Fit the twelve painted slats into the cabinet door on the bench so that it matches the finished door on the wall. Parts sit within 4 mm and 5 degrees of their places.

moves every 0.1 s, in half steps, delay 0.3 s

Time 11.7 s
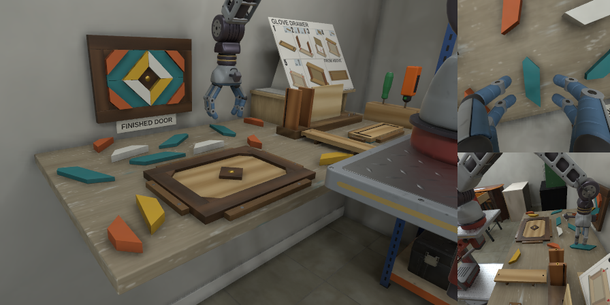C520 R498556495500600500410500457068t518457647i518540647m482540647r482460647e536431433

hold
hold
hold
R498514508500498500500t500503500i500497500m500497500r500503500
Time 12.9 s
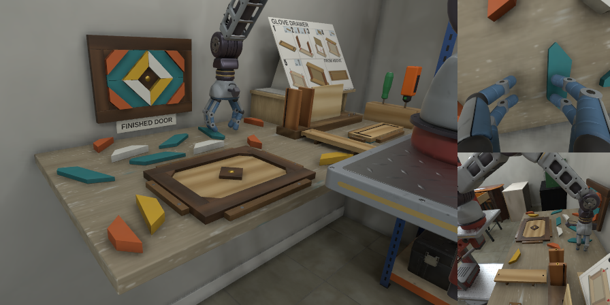C520 R496566498499600499411499454055t518465647i518536646m482536646r482465647e534440437

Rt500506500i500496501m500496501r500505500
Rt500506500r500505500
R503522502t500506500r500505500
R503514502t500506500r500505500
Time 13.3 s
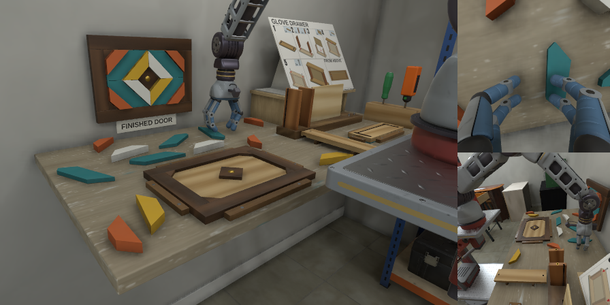C520 R496566498498600499411497454047t518472647i518535646m482535646r482470647e535441438

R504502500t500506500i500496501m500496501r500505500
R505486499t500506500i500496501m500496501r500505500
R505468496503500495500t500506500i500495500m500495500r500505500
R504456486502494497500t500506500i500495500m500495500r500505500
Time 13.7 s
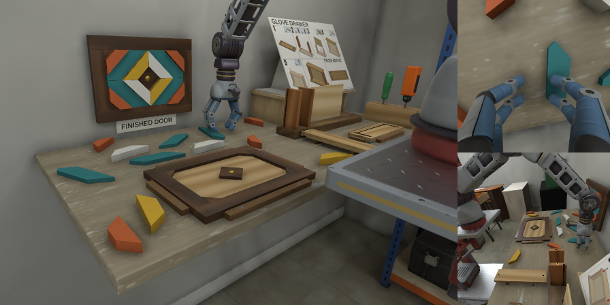C520 R496566498498600499411497454039t518479647i518534646m482534646r482476647e535441438

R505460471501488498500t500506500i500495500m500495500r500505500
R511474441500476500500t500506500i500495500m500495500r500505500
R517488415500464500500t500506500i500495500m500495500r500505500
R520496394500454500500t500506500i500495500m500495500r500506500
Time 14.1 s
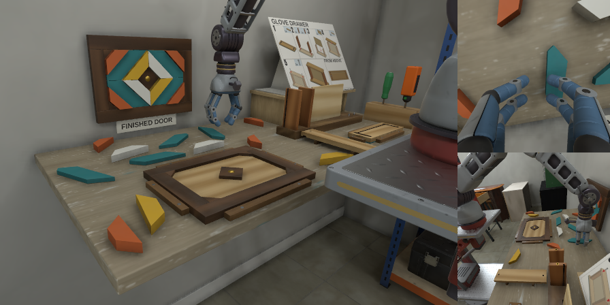C520 R498559495500600500413500451025t518487647i518528647m482528647r482482647e536434435

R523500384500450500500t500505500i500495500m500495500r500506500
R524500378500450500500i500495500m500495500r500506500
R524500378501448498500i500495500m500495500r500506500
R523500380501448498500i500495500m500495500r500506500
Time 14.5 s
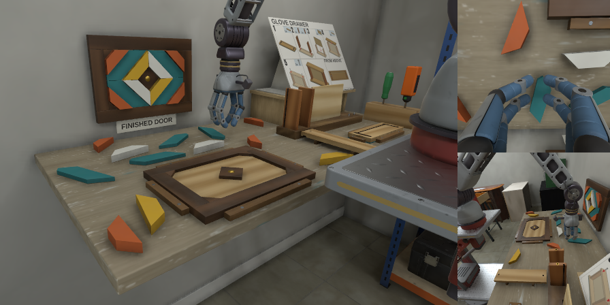C520 R501557476500600500431500428012t518494647i518523647m482522647r482488647e536421426

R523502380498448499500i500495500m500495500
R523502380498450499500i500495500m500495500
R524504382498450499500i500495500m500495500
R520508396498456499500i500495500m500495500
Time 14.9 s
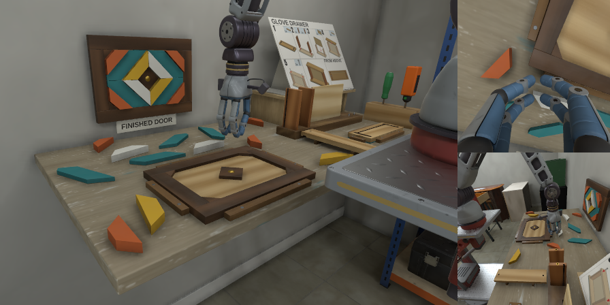C520 R505557454500600501457501410006t518496647i518518647m482517647r482494647e536413418

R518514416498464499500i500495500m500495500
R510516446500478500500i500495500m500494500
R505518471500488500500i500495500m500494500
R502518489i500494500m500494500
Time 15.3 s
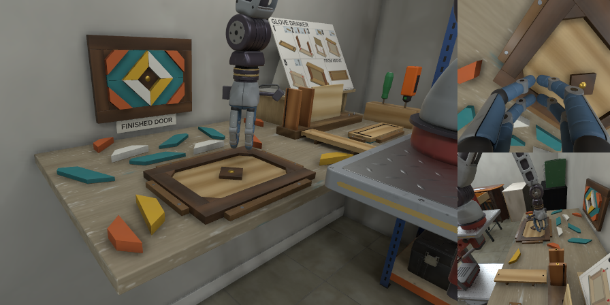C520 R510558432500600500488500401000t518496647i518512647m482512647r482496647e534407408

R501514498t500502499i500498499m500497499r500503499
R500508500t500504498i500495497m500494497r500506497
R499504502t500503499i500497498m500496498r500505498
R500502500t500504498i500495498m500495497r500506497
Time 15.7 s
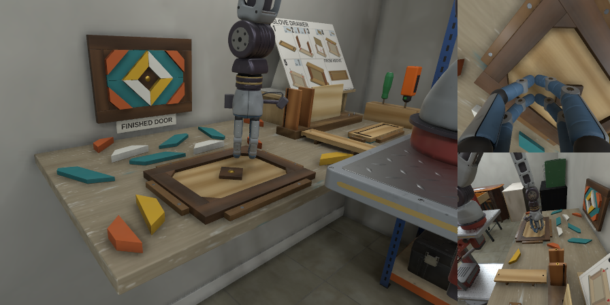C520 R511562426500600500496500400000t518495647i518508648m482508648r482494648e531408407

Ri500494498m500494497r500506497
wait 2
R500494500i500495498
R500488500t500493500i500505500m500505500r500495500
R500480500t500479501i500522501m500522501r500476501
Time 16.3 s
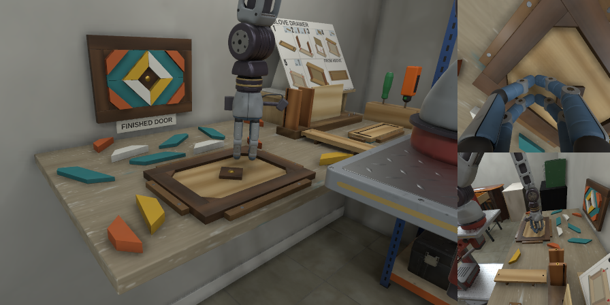C520 R511562426500600500496500400000t518496647i518508647m482507647r482495647e531409407

R498476503500502500500t500469500i500531500m500534500r500467500
R493474517500508500500t500469500i500530500m500531500r500467500
R487478534500516500500t500480499i500518499m500519499
R478486561500528500500r500490499
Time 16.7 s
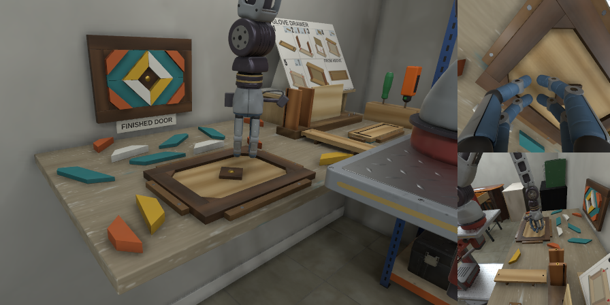C520 R511560426500600500496500400019t518484647i518518647m482517647r482485647e532407406

R470494584500540500500
R463500601500546500500
R460500606500550500500
R459500608500552500500
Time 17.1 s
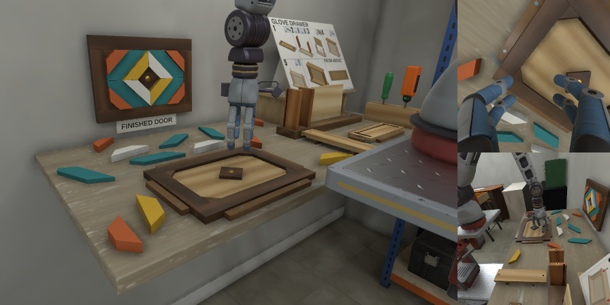C520 R507556437500600500478500402068t518458647i518542647m482542647r482458647e534407409

R460500609500552500500
R459500611502552501500
R460502609502552501500
R461506604502550501500
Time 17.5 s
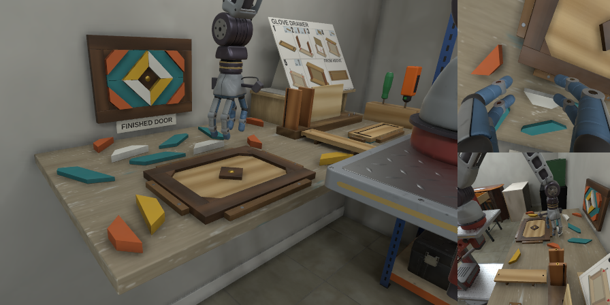C520 R500556456501600500449500414068t518458647i518542647m482543647r482458647e534413415

R464510595499546502500
R471514574499534502500
R483518550502524501500
R490518525
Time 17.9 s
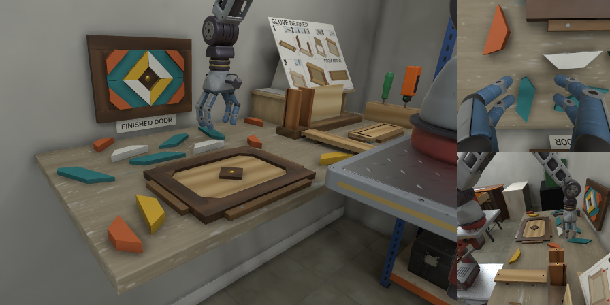C520 R492557478500600500422500437068t518458647i518542647m482543647r482458647e532424425

R495516509502504501500
R499510502
R500508500500500500500
hold
